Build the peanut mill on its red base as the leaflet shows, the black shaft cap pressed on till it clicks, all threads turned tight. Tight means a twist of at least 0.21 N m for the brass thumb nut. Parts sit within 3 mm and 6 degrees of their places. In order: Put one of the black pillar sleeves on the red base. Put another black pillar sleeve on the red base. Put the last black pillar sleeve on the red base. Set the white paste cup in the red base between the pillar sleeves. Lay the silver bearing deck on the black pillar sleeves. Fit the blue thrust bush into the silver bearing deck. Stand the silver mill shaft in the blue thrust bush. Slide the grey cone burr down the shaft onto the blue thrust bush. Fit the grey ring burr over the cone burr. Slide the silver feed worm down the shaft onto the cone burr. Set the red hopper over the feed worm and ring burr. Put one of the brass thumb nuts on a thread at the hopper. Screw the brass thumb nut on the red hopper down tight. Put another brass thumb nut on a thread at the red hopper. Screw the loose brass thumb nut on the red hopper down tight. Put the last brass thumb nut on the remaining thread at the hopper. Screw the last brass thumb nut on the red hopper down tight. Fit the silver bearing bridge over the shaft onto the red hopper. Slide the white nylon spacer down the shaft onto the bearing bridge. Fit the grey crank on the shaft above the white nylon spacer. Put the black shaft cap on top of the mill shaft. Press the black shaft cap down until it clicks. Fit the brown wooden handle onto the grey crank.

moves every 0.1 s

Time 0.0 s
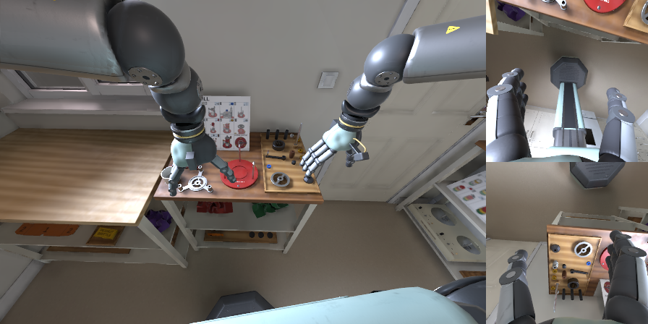C545 R568594340501600499401501487126t500425645i523574647m500574647r477574647e609496282 L473584316500600499599500514126t500576645i523426647m500426647r477426647e407495282

R499499499 L499499499
R499496499 L499497498
R499489499e499491501 L499490498e501491501
R499481498e499482502 L499481498e500483501
R499476498e498477502 L499476499e501478501
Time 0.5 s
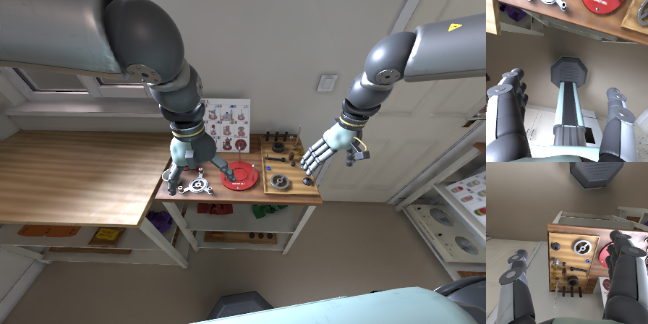C545 R568593340500600499401500487126t500425645i523574647m500574647r477574647e609497282 L473583315500600499599500514126t500576645i523426647m500426647r477426647e407496281

R499476498e498478501 L499477498e501479500
R499478499e498480502 L499479499e501480501
R499486499e499484504 L499486499e500484503
hold
L500499499
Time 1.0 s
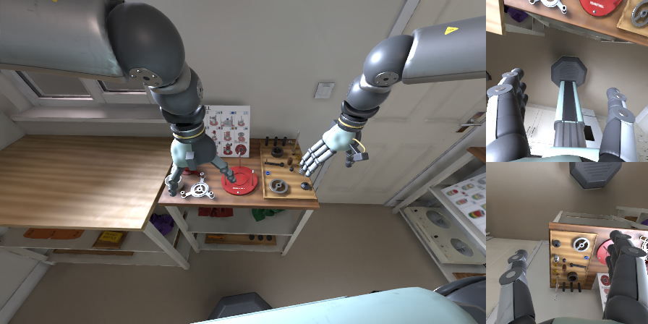C545 R568594340500600499401500487126t500425645i523574647m500574647r477574647e609496282 L473584316500600499599500514126t500576645i523426647m500426647r477426647e407495282

hold
hold
hold
R499498498 B501499501
B506494506
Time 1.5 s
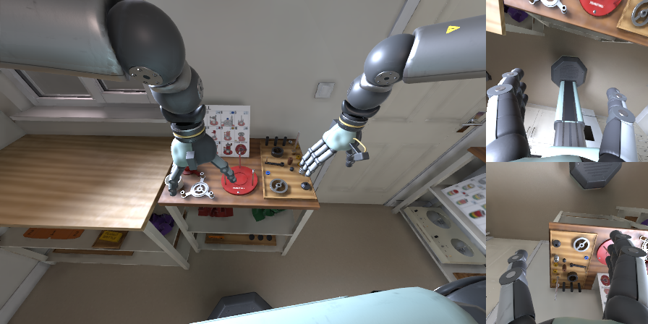C545 R568593340501600499401500487126t500425645i523574647m500574647r477574647e610496282 L473584316500600499599500514126t500576645i523426647m500426647r477426647e408495282

B513485515
B522475524
B530467531
B536461537
B540457541
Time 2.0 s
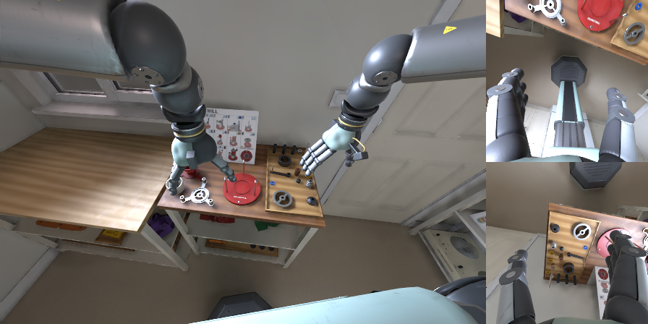C545 R568594341501600499401500487126t500425645i523574647m500574647r477574647e608496279 L473584316500600499599500514126t500576645i523426647m500426647r477426647e407495281

B542455544
B543455545
B541457544
B538459541
B533464536
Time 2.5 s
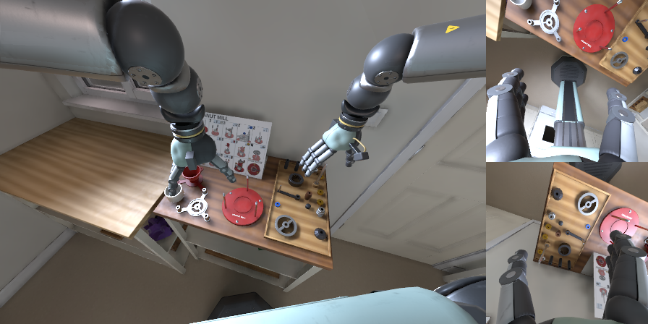C545 R567594340500600499401500487126t500425645i523574647m500574647r477574647e608496278 L473584315500600499599500514126t500576645i523426647m500426647r477426647e406495280

B528470529
B520479521
B511488512
hold
hold
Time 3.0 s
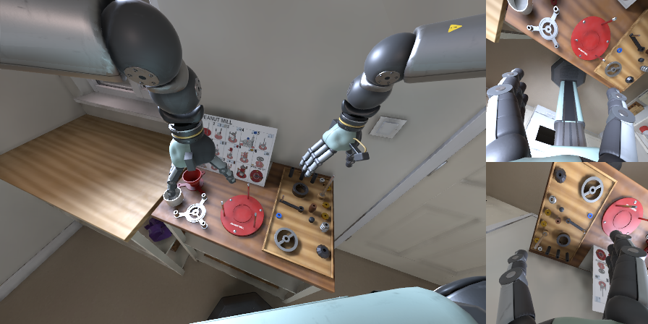C546 R567593339501600499401500487126t500425645i523574647m500574647r477574647e609496281 L472584315500600499599500514126t500576645i523426647m500426647r477426647e406494280

hold
hold
hold
hold
hold
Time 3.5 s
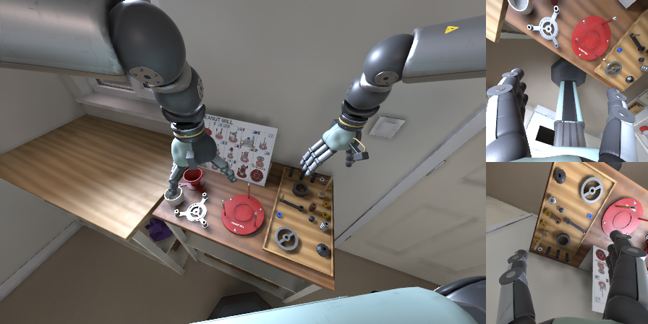C545 R568594340500600499401500487126t500425645i523574647m500574647r477574647e609496282 L473584316500600499599500514126t500576645i523426647m500426647r477426647e407495281

hold
hold
L498499497
hold
R501500500 L500500500
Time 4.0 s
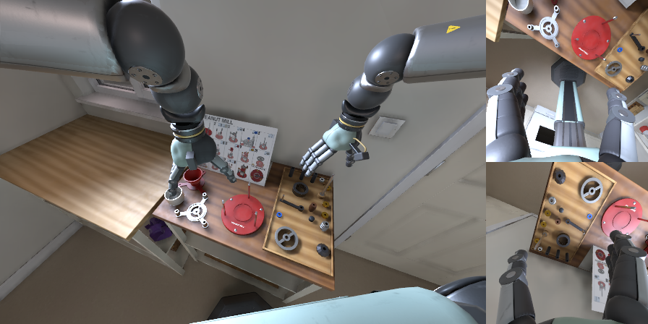C545 R568593340501600499401500487126t500425645i523574647m500574647r477574647e609496282 L473584316500600499599500514126t500576645i523426647m500426647r477426647e408495282

R503499500500501500500
R505497499501501500500
R507496498501502500500
R509496497501502500500
R511495497502503501500e504499491
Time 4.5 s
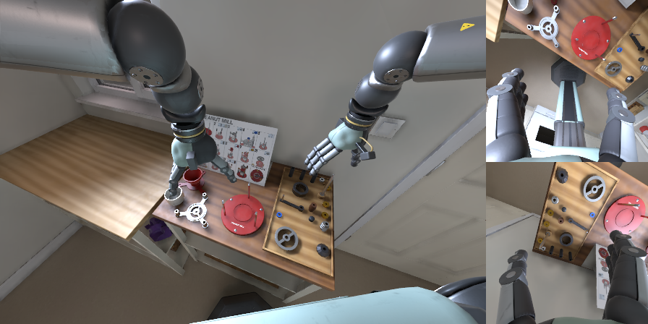C545 R572592340500600501401500490126t500425645i523574647m500574647r477574647e612497280 L473584316500600499599500514126t500576645i523426647m500426647r477426647e408495282

R513494498502503501500e505498489
R515494497502504501500e507500489
R517495496502504501500e509501488
R518495495502504501500e509502486
R519495495502505502500e510504485
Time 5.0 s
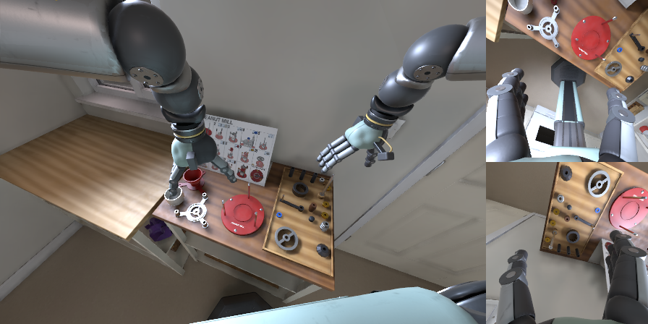C545 R581590339497600505400497497126t500425645i523574647m500574647r477574647e617497271 L473584316500600499599500514126t500576645i523426647m500426647r477426647e408495282

R519495494502505502500e511505484
R519496493503505502500e512506483
R519498492502505503500e513507482
R519499491502505504500e513509482
R517501491502505504500e514512481
